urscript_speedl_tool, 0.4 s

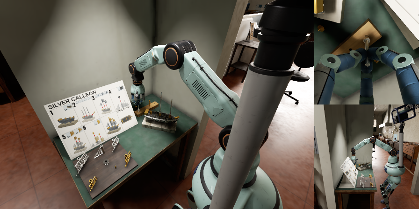R -98 611 832, 1 100 1, -88 0 48, 1, tips 0 -7 146, 8 4 146, -8 4 146. Base. Camera 705, 3 60 80, 100 -5 0

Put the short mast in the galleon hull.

speedl(in_tool([0.010, -0.034, -0.140, 0.00, 0.00, 0.06]), a=5)
rq_move(255)
set_thumb([0.000, 0.000, 0.000])
set_index([0.000, 0.000, 0.000])
set_middle([0.000, 0.000, 0.000])
set_base([0.000, 0.000, 0.000])
